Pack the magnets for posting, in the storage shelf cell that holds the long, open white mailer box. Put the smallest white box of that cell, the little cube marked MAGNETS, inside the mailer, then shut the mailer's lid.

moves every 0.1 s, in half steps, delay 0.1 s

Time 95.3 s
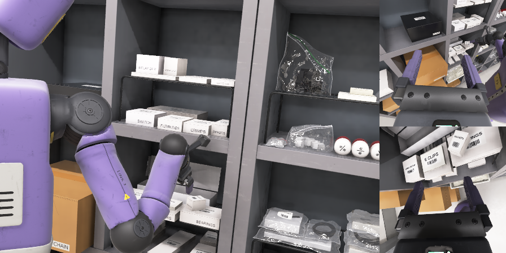C509 R499583511515567572580535451068e477583433 L364503486577508564563511423068e321550435

R518554510491534484500
R515546513492532483500
R512538518494530481500
R509532523493530478500
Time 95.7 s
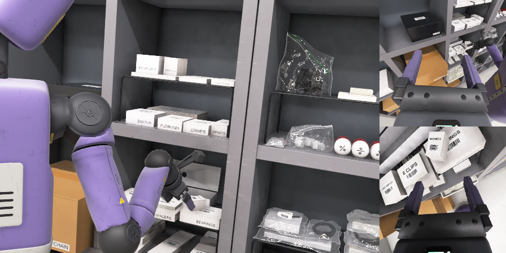C509 R503594514540568562569522431068e471587436 L364503486577508564563511423068e321550435

R507522529492528476500
R505514532494526474500e467518555
R505508532494524474500e469514556
R505502532495520475500
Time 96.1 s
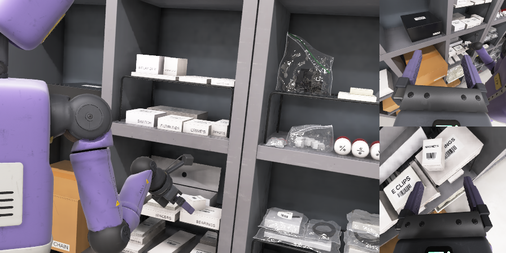C509 R504599521563561547556506417068e464591447 L364503486577508564563511423068e321550435

R501498523498512482500
R502496508498506492500
hold
hold
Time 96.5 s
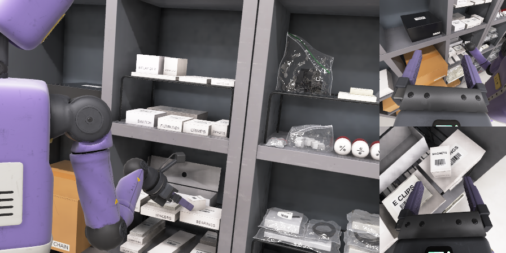C509 R504598524571556542551500414068e463591452 L364503486577508564563511423068e321550435

hold
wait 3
R501498496
hold
hold
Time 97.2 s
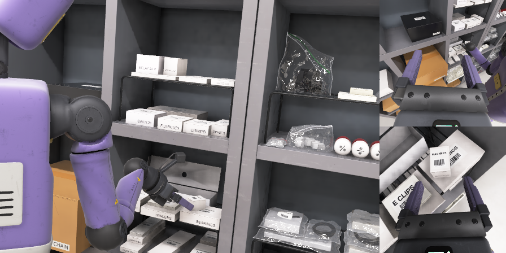C509 R504598524571556542551500414068e463591452 L364503486577508564563511423068e321550435

R503500499
R514502507499500504500
R529504515496502509492
R536506518493502510500
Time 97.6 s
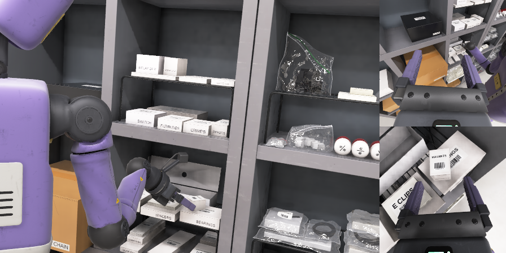C509 R507599526569559541550500414068e465590455 L364503486577508564563511423068e321550435

R540506520493502510485
R536504518495502511500
R530502513496502509500
R517500507
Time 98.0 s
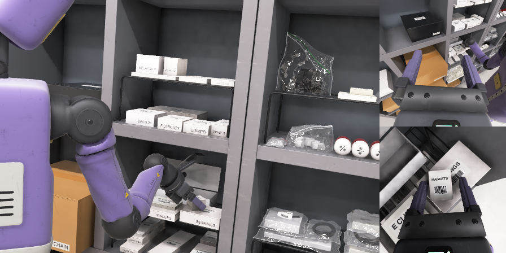C509 R515600530565566537549500413053e470588462 L364503486577508564563511423068e321550435

R504500501499500502500
hold
R499498497500500500460
R499498497500500500460
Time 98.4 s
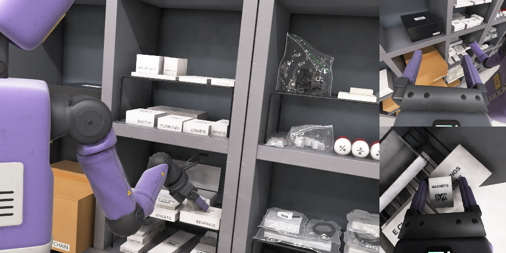C509 R516601531565567536549500413047e471587463 L364503486577508564563511423068e321550435

R499498497500500500460
R499498497500500500467
R499496497501500498500
R499490497503500495500
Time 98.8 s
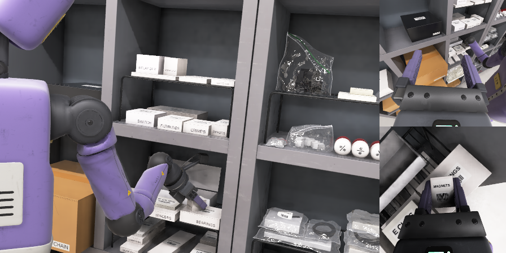C509 R516600531565567536549500413032e471587462 L364503486577508564563511423068e321550435

R501482498505500493500
R501480498506500492500
R501480498506500492500
hold
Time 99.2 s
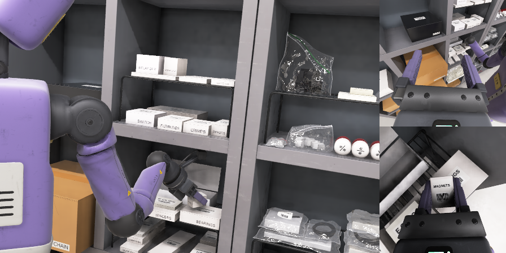C509 R516597531569561539549500413032e471588462 L364503486577508564563511423068e321550435

hold
hold
R492498516500490500500e497500512
R482498536500480500500
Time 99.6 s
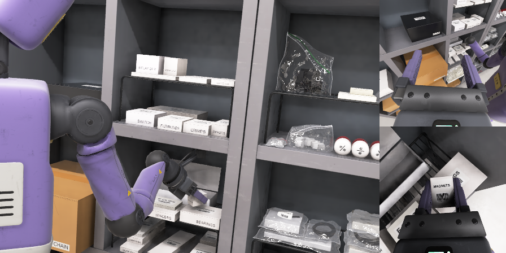C509 R516596533568561541551500414032e471588462 L364503486577508564563511423068e321550435

R474498552500474500500
R469498563501468498500
R467496567501466498500
R467496567502466501500
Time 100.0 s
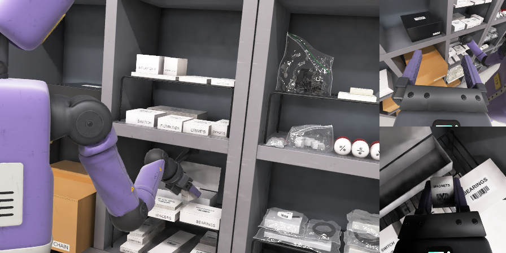C509 R509596546558561554569499428032e473585468 L364503487577508564563511423068e320550435

R467498567502466501500e505482535
R467498567502464501500
R464496567502464501500e521472536
R463498565500466500500e530464537
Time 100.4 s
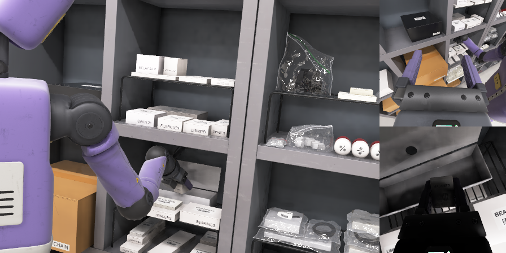C509 R502596562542561568585500448032e476580476 L364503486577508564563511423068e321550435

R470508555499472502500e527464535
R477518540495478504500e517468531
R488532518492486504500e509476523
R496542499491496506500e500488514
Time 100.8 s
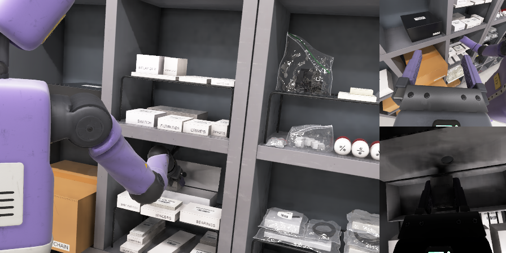C509 R497601572529564571593500462032e480574482 L364503487577508564563511423068e321550435

R499536494e493498510
R498526496497500501514e490502508
R498512496498498499513
R498502496
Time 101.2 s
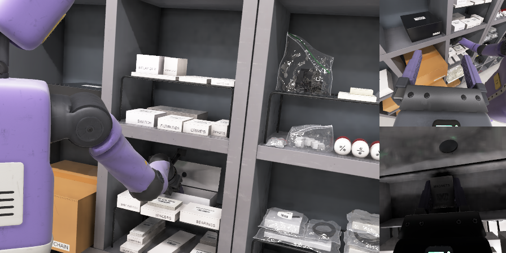C509 R497608572528567569593500463040e479574483 L364503487577508564563511423068e320550435

hold
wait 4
R499496494
hold
hold
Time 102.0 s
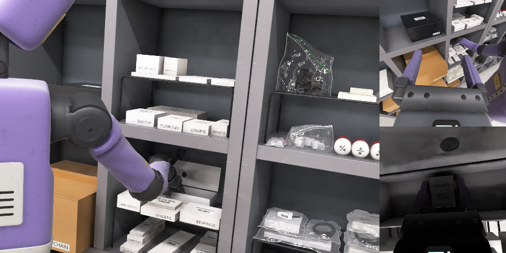C509 R497608572528567569593500463045e480574482 L364503487577508564563511423068e320550435

hold
R499476497507504507500
R498456499513508513500
R501458498516512518500
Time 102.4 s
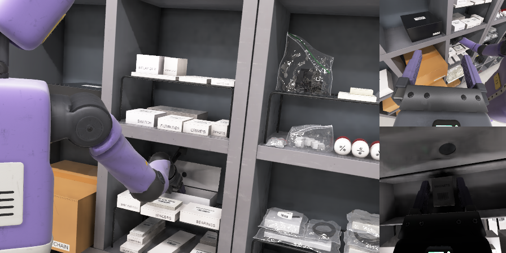C509 R497603572526565571592506460045e481574481 L364503487577508564563511423068e320550435

R504466498520514521500
R504472498521514522500
R504476498524512521494
R504476498524512521500e486516493
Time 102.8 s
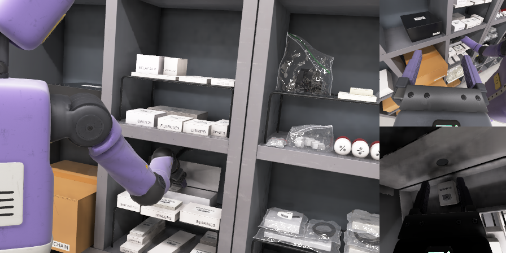C509 R498597572524556579584529454045e480576479 L364503487577508564563511423068e321550435

R505474496521514522487e482514495
R504472498523514523500e483512496
R504472498524512521492
R504472498523512520500
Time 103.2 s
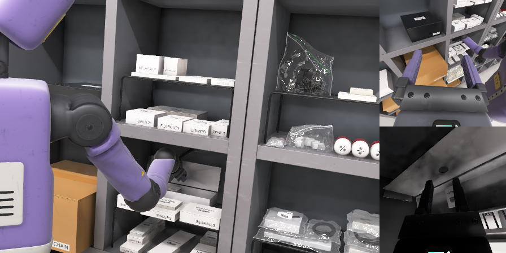C509 R499591572523546586573551453024e477579477 L364503487577508564563511423068e321550435

R504472498521514522492
R504472501523514523500
R506472502523514523493
R505472503521514522500
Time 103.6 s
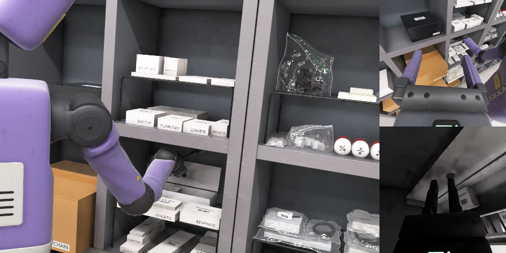C509 R500585573525535590557570457008e474581477 L364503487577508564563511423068e321550435

R505470503521514522492
R507472505521514522500
R509474508521514522500e468500522
R510476510520514524500e466496528
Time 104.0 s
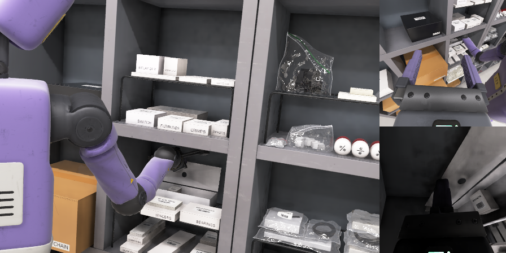C509 R502579575530525592539585464000e468582480 L364503486577508564563511423068e320550435

R511476512520514524500
R513480513519514522500
R511484512515512520500
R507490505508508510500
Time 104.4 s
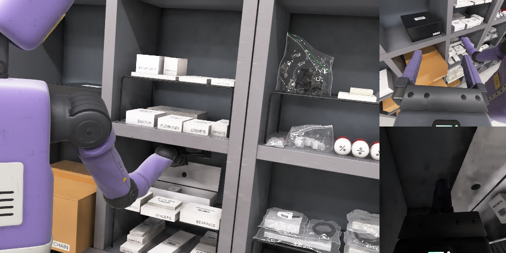C509 R505575578535518592520594474000e463580485 L364503487577508564563511423068e320550435

hold
hold
hold
R499498497
R500500500
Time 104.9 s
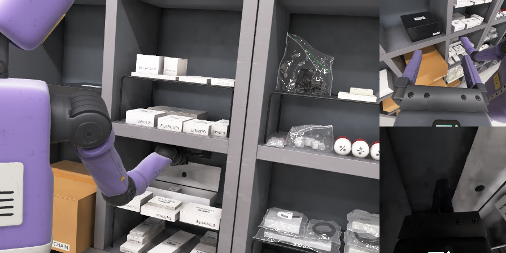C509 R505575578536518591519595474000e463579486 L364503486577508564563511423068e320550435

R503504509497498505500
R508512517492496509500
R507518514487496508500
R502522504484498509500
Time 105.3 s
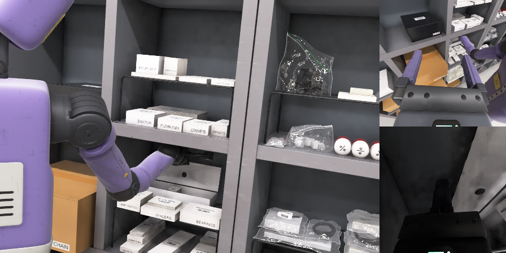C509 R506578582533525591515594469000e465576489 L364503487577508564563511423068e320550435

R494514484489500505500
R489502466
R483498457
R483502454499500502500
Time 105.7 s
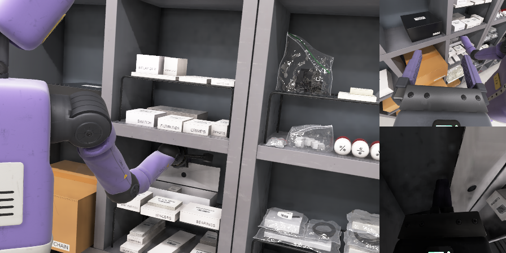C509 R504580577533529590513593465000e464580485 L364503486577508564563511423068e320550435

R484508453496500502500
R484512453492500502500e479520474
R483520454485500504500e480516479
R484530460481498506500e487512484
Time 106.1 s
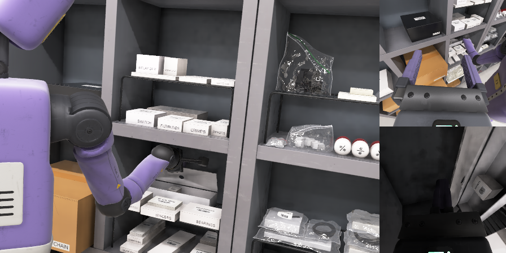C509 R500583567532536587511590458000e460585478 L364503486577508564563511423068e321550435

R489540470480498508500
R492548480477500509500
R496548485480500508500
R498542489485500504500
